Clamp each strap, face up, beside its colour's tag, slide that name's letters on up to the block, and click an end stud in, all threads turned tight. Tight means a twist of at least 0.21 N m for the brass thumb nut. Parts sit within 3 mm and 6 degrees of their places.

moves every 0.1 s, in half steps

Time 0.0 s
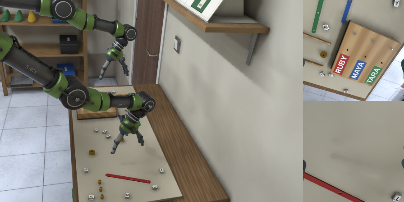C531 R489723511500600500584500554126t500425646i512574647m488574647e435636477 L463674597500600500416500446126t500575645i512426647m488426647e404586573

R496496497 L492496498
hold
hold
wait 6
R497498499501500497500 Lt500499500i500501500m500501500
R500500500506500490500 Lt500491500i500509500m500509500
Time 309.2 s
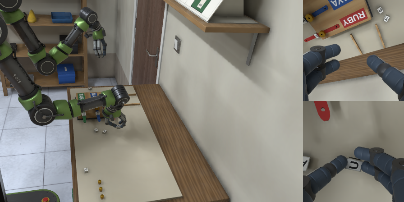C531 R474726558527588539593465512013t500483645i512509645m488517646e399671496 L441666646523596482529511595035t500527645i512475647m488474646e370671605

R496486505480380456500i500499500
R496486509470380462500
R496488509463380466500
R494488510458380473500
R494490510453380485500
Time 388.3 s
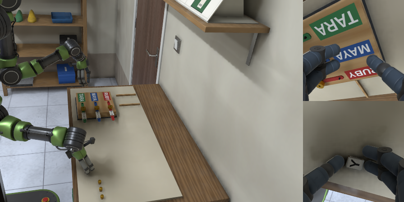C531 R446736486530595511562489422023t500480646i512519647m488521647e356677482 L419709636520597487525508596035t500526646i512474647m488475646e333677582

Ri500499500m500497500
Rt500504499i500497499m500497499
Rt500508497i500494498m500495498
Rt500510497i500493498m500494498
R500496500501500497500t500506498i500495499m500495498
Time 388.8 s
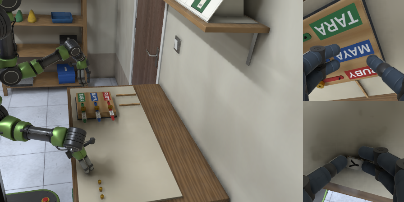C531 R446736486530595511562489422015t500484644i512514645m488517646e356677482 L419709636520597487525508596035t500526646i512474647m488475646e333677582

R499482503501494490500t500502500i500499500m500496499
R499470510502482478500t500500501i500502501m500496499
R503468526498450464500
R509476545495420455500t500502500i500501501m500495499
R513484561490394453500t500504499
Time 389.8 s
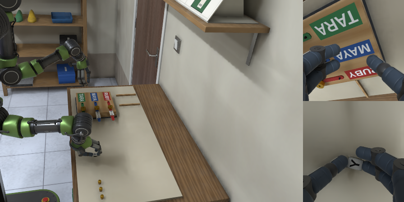C531 R452730506538582543584450521014t500484645i512511645m488518647e360677479 L419709636520597487525508596035t500526646i512474647m488475646e333677582

R523492579459378484500t500507498i500498499m500491497
R524490580458378482500
R522490581459378484500i500498500m500490497
R522490581458378487500
R521490580456380495500t500505498i500499500m500492498
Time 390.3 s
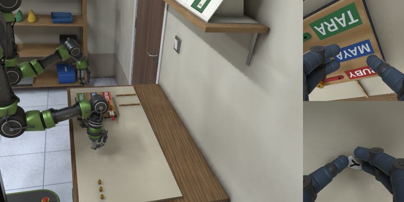C531 R457728523509592538525461589012t500485645i512509645m488518647e377677483 L419709636520597487525508596035t500526646i512474647m488475646e333677582

R521492580453380506500t500504499i500501501m500493498
R522492577454384524500t500502499i500503501m500494498
R521494575453388535500t500501500m500495498
R521492575459386534500i500503501
R519492576469382526500m500496499
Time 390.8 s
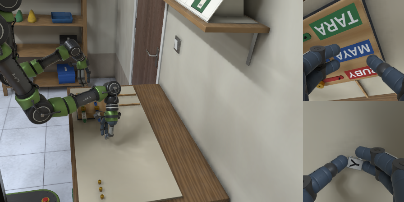C531 R461728539476597499448488585014t500483646i512511646m488518647e397671501 L419709636520597487525508596035t500526646i512474647m488475646e333677582

R518492577480376513500i500501500m500494498
R515492576491372505500t500503499m500495499
R513492577498370501500m500496499
R513492577502370499500m500495499
R514494575502374499500
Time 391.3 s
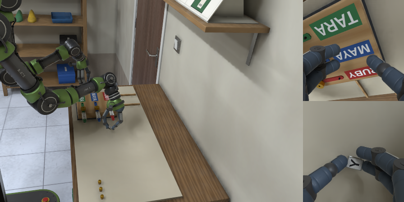C531 R465726555486594469401489510015t500483646i512512646m488518647e397668510 L419709636520597487525508596035t500526646i512474647m488475646e333677581

R514494570502380499500t500504499m500494498
R512496555502402499500
R509496541503428498500t500503499m500495498
R504496520504458500500
Rm500496499
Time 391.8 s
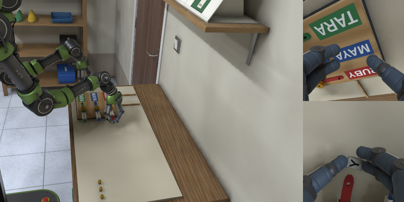C531 R468725567509594468417489446015t500484646i512512646m488518647e393670509 L419709636520597487525508596035t500526646i512474647m488475646e333677582

hold
R499500498m500495498
Rm500494498
hold
R498500501500498500500
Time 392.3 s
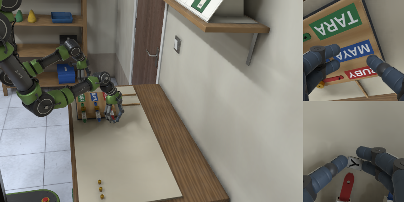C531 R469725567509595469418489444015t500484646i512512646m488518647e393670508 L419709636520597487525508596035t500526646i512474647m488475646e333677581

R498502508500496500500
R495504516
R494504522
R491504525
R490502528
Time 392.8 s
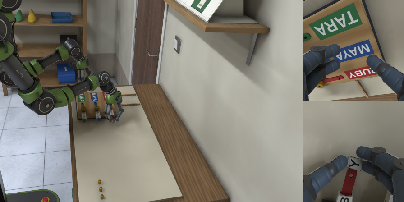C531 R468726571509595469419489442015t500484646i512512646m488518647e394669511 L419709636520597487525508596035t500526646i512474647m488475646e333677581

R489500534
R487500539
R487498539
R490498531
R494500517
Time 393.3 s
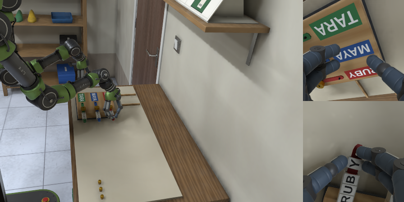C531 R466726579509595469419489442015t500484646i512512646m488518647e395666516 L419709636520597487525508596035t500526646i512474647m488475646e333677581

hold
hold
hold
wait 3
R496500497
hold
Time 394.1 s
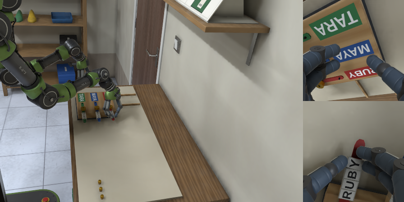C531 R465726580509595469419489442015t500484646i512512646m488518647e396666517 L419709636520597487525508596035t500526646i512474647m488475646e333677581

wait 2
Rt500502499m500496499
Rt500501500m500499500
Rt500499500i500501500m500501500
Rt500498500i500503500m500502500
Rt500496500i500504500m500503500
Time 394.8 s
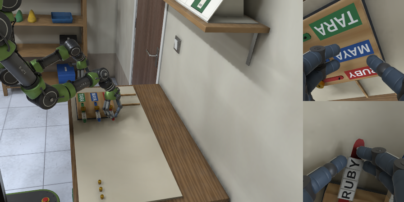C531 R465727580509595469419489442017t500482646i512513646m488519647e395666517 L419709636520597487525508596035t500526646i512474647m488475646e333677581

Ri500504500m500504500
Ri500504500m500502500
Ri500502500m500500499
Rt500499500i500503501m500499500
Ri500503501m500499500
R501494497
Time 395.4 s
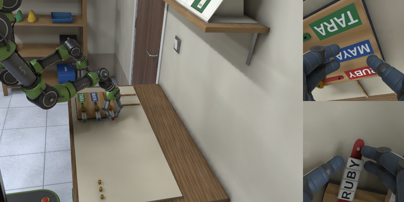C531 R465727580509595469419489442025t500478646i512519646m488521647e395666517 L419709636520597487525508596035t500526646i512474647m488475646e333677581

R505480497504506503500
R516466496507520508500
R537464493520548519500
R560474489533578530500
R576484485548598533500
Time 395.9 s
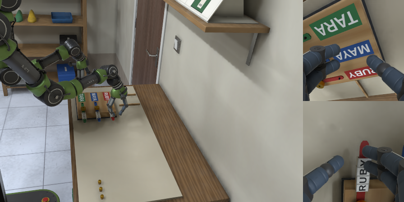C531 R472722579490598481407485467025t500478646i512520646m488521647e402663518 L419709636520597487525508596035t500526646i512474647m488475646e333677581

R583490481556608531500
R582492479561610523500
R578492480563612515500
R573494482564608503500
R566494484560604496500
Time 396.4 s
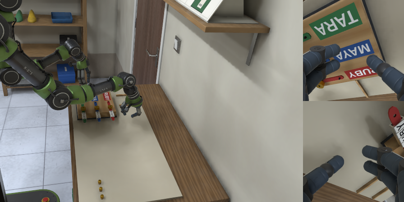C531 R489720577485591539411471535025t500478646i512520646m488521647e411661511 L419709636520597487525508596035t500526646i512474647m488475646e333677581

R554496486548584492500
R540496489535562489500
R523498496521536493500
hold
R502498499
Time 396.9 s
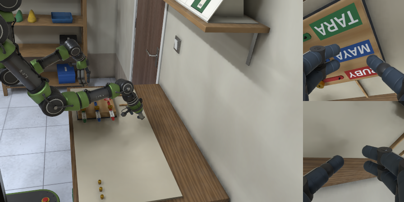C531 R496720576507581558426465558025t500478646i512520646m488521647e407666505 L419709636520597487525508596035t500526646i512474647m488475646e333677581

hold
hold
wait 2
B498503500
B494512500
B487524500
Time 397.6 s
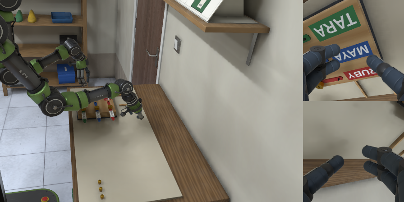C531 R495720578507581559426464557025t500478646i512520646m488521647e406666507 L417709637520597487525508596035t500526646i512474647m488475646e331677583

B480536500
B474546500
B471553500
B470555501
B470553501
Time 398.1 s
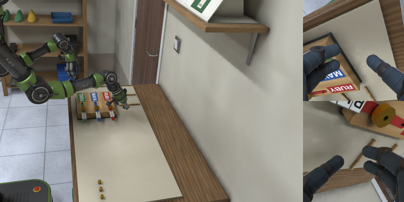C531 R473719600507581558426465558025t500478646i512520646m488521647e387666526 L395709660521597486525508596035t500526646i512474647m488475646e312677602

B473548500
R505502493500500500500 L503498494 B478541500
R502500492 B484530500
B490518500
hold
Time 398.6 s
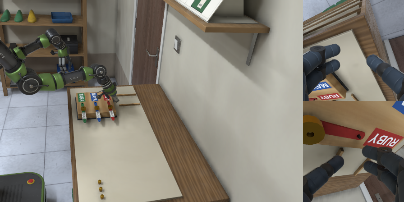C531 R459720614507581558426466558025t500478646i512520646m488521647e372666542 L382709674521597486525508596035t500526646i512474647m488475646e297677618

hold
hold
hold
hold
hold
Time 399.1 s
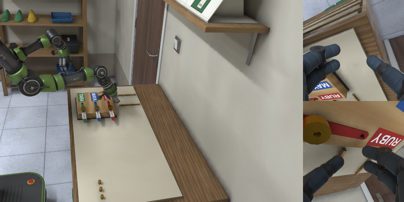C531 R461720613507581558426465558025t500478646i512520646m488521647e371666542 L383709672520597487525508596035t500526646i512474647m488475646e297677618

hold
hold
hold
hold
hold
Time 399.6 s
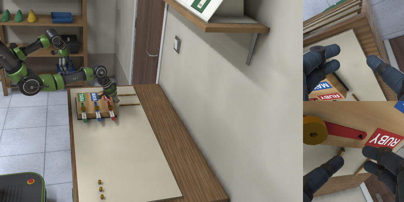C531 R460720613507581558426465558025t500478646i512520646m488521647e371666542 L383709673520597487525508596035t500526646i512474647m488475646e297677618

hold
R496490484498516501500
R498480467497534502500
R499472436493564504500
R502468412490588506500
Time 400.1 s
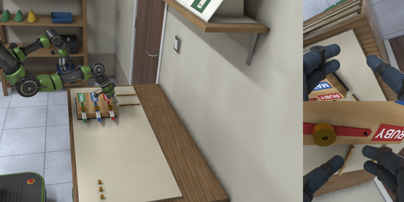C531 R460717607519583553442466574025t500478646i512520646m488521647e369667541 L383709673520597487525508596035t500526646i512474647m488475646e297677618

R501472390490608510500
R503478377489618513500
R504486367493624513500
R505492365500626512500
R504498363512626500500
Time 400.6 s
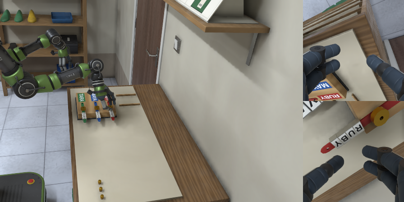C531 R462714580545587520522467592025t500478646i512520646m488521647e368668539 L383709673520597487525508596035t500526646i512474647m488475646e297677618

R502500364524622486500
R501502362534620479500
R504500363539618480500
R505498360544618489500
R507498361545618498500
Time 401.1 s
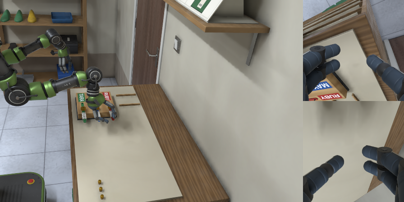C531 R463714550561579494576444532025t500478646i512520646m488521647e364672529 L383709673520597487525508596035t500526646i512474647m488475646e297677618

R508498358549618505500
R510498357549618509500
R509498355551618509500
R509498355551618509500
R510496357546618513500
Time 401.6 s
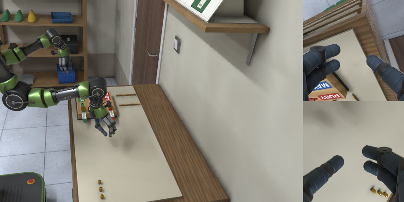C531 R465714520542588479569454444025t500478646i512520646m488521647e368671519 L383709673520597487525508596035t500526646i512474647m488475646e297677618

R511496359544616521500
R511496363537614534500
R512498365534614541500
R510498366528616530500
R509500364521620513500
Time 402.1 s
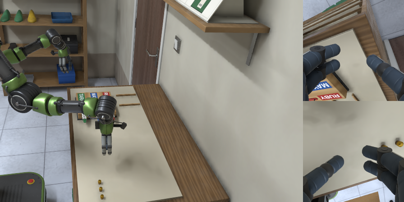C531 R468714490503599484504483401025t500478646i512520646m488521647e382663505 L383709673520597487525508596035t500526646i512474647m488475646e297677618

R505506365512624498500
R503514366505626488500
R502526368497626483500
R503536375493624483500
R504546388491616484500
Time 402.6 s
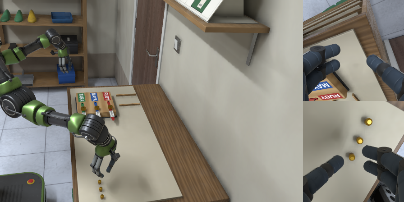C531 R469719462497599487423489437025t500478646i512520646m488521647e379663496 L383709672520597487525508596035t500526646i512474647m488475646e297677618

R505548401490604485500
R504542425490580490500
R501530449491556491500
R501514472493530495500
R499506489
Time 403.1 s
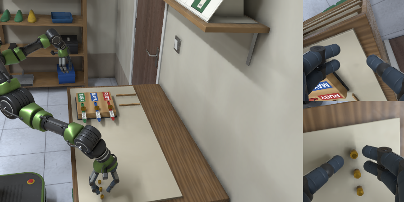C531 R470726449496599484402493481025t500478646i512520646m488521647e378663494 L383709672520597487525508596035t500526646i512474647m488475646e297677618

R497500499497504499500
hold
hold
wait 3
R497496504
hold
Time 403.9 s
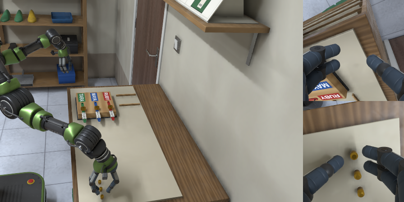C531 R470726449496599483402493482025t500478646i512520646m488521647e378664494 L383709672520597487525508596035t500526646i512474647m488475646e297677618

hold
hold
R496518500
R495540498
R495550498
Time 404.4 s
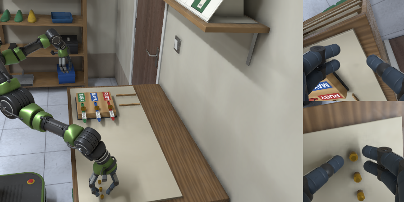C531 R469730449496599483402493482025t500478646i512520646m488521647e378664494 L383709672520597487525508596035t500526646i512474647m488475646e297677618

R496542497
R497526499
hold
hold
hold
Rt500505500i500496500m500495500
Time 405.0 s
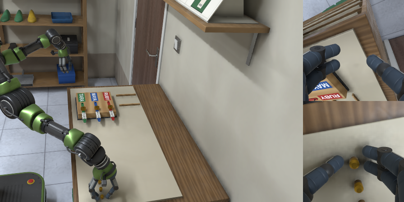C531 R469735449496599483402493482025t500478646i512520646m488521647e378663493 L383709672520597487525508596035t500526646i512474647m488475646e297677618

Rt500506500i500495500m500490500
Rt500506500m500495500
Rt500506500i500495500m500494500
Rt500505500i500495500m500496500
Rt500502500i500498500m500499500
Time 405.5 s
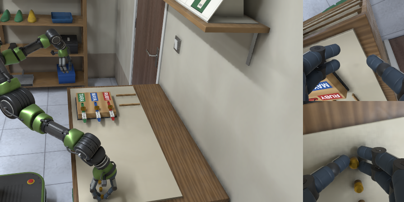C531 R469735449496599483402493482009t500487646i512513647m488513647e378663493 L383709672520597487525508596035t500526646i512474647m488475646e297677618

Rt500503498i500498499m500497498
Rt500504498m500496498
R497494502t500505498i500498499m500495498
R497476506
R497456515500498500500m500495499
